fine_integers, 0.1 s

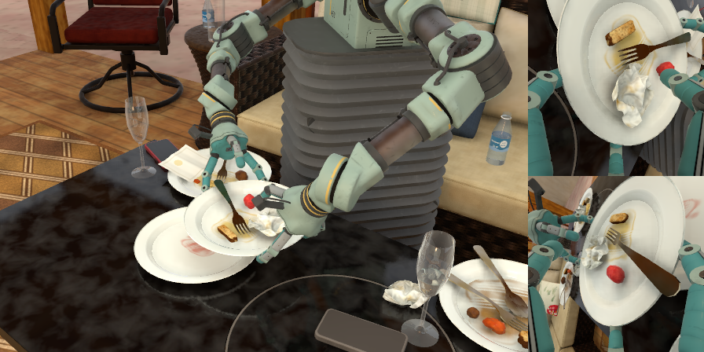R 415 331 106, -7 89 -44, 3 -44 -90, 135, tips 0 -75 146, 66 38 147, -65 37 147. L 363 505 96, 31 -57 -76, 37 -66 65, 115, tips 0 65 147, 57 -34 146, -57 -32 146. Camera 549 1342 724, -16 -85 -51, -98 18 1
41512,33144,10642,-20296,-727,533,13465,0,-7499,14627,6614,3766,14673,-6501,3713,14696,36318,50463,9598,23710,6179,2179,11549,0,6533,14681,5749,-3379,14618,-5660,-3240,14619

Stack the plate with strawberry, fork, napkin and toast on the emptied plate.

46348,32723,10580,-20247,521,-326,11975,0,-7542,14720,6298,3299,14819,-6450,3510,14734,43496,50421,9586,24058,4649,1666,11243,0,6537,14679,5564,-2919,14691,-5621,-3055,14633
